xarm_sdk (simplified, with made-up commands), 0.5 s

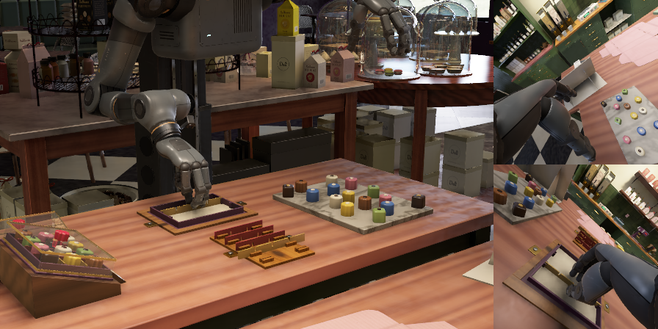R 411 -391 27, 11 -3 -99, 99 -13 11, 17, tips 17 29 124, 25 62 125, 6 62 125, -13 41 62. L 606 -33 328, 0 0 -100, -100 0 0, 96, tips 17 13 122, 29 -106 123, 6 -107 125, -18 -107 121. Camera 1509 -1359 506, -67 69 -27, 72 70 -1
right.set_servo_cartesian([411.5, -391.2, 27.4, 173.5, 0.7, 82.4])
right.set_gripper_position(151)
right.move_thumb(16.8, 28.8, 123.6)
right.move_index(24.9, 62.5, 124.8)
right.move_middle(5.6, 62.2, 124.7)
right.move_ring(-13.3, 41.4, 61.7)
left.set_servo_cartesian([605.7, -33.0, 328.3, 180.0, 0.0, -90.0])
left.set_gripper_position(850)
left.move_thumb(16.8, 12.6, 122.0)
left.move_index(29.1, -106.0, 123.5)
left.move_middle(5.6, -106.9, 124.6)
left.move_ring(-18.0, -107.0, 121.0)

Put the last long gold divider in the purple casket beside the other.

right.set_servo_cartesian([482.8, -404.9, 62.0, 173.8, 1.0, 81.9])
right.set_gripper_position(128)
right.move_thumb(16.8, 31.0, 123.7)
right.move_index(24.5, 62.2, 124.8)
right.move_middle(5.6, 62.8, 124.4)
right.move_ring(-13.3, 40.3, 66.3)
